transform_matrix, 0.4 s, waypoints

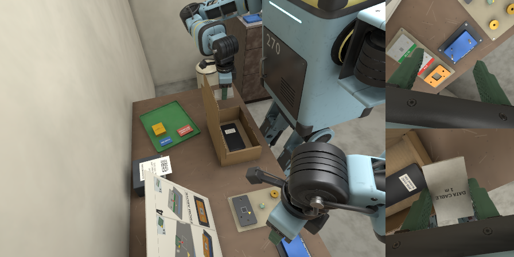R 240 -119 952, 0 -8 -100, -23 -97 8, 50. L 279 444 1025, 0 1 -100, -86 -51 0, 70. Base. Camera 449 552 1505, -5 -67 -74, -97 20 -11
right matrix: 0.974 -0.227 0.001 0.240 -0.226 -0.971 -0.084 -0.119 0.020 0.082 -0.996 0.952; gripper: 0.050
left matrix: 0.507 -0.862 -0.004 0.279 -0.862 -0.507 0.011 0.444 -0.011 -0.002 -1.000 1.025; gripper: 0.070
base: 0.000 0.000 0.000

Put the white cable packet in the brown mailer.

right matrix: 0.987 -0.009 0.161 0.233 -0.010 -1.000 0.004 -0.031 0.160 -0.005 -0.987 0.910; gripper: 0.040
left matrix: 0.507 -0.862 -0.004 0.279 -0.862 -0.507 0.010 0.444 -0.011 -0.002 -1.000 1.025
